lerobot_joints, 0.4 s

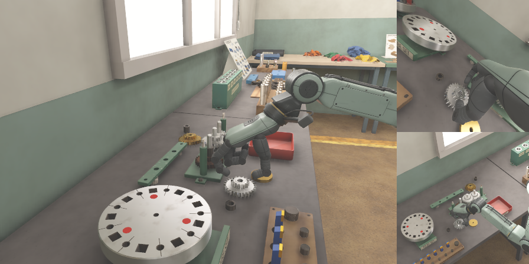R joints -16 -6 110 3 -64 3, 527 161 34, 3 9 -100, 97 24 5, 32, tips 21 20 131, 22 91 132, 8 52 82, -14 49 72. Torso joints 743. Base. Camera 417 767 395, 32 -87 -37, -94 -34 -1
{"j1.pos": -15.7, "j2.pos": -5.5, "j3.pos": 109.5, "j4.pos": 2.9, "j5.pos": -64.1, "j6.pos": 3.0, "grip.pos": 28, "thumb_x.pos": 21.1, "thumb_y.pos": 20.2, "thumb_z.pos": 131.4, "index_x.pos": 22.3, "index_y.pos": 91.4, "index_z.pos": 131.5, "middle_x.pos": 8.1, "middle_y.pos": 51.9, "middle_z.pos": 81.5, "ring_x.pos": -13.6, "ring_y.pos": 49.4, "ring_z.pos": 72.2, "t1.pos": 743.3, "forward.pos": 0.0, "left.pos": 0.0, "turn_left.pos": 0.0}

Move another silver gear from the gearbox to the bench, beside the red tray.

{"j1.pos": -10.4, "j2.pos": -0.6, "j3.pos": 116.2, "j4.pos": 6.1, "j5.pos": -76.5, "j6.pos": -1.3, "grip.pos": 27, "thumb_x.pos": 21.6, "thumb_y.pos": 21.6, "thumb_z.pos": 130.3, "index_x.pos": 21.9, "index_y.pos": 90.8, "index_z.pos": 131.1, "middle_x.pos": 8.1, "middle_y.pos": 52.7, "middle_z.pos": 89.6, "ring_x.pos": -13.6, "ring_y.pos": 48.6, "ring_z.pos": 79.1, "t1.pos": 743.3, "forward.pos": 0.2, "left.pos": 0.0, "turn_left.pos": 0.0}
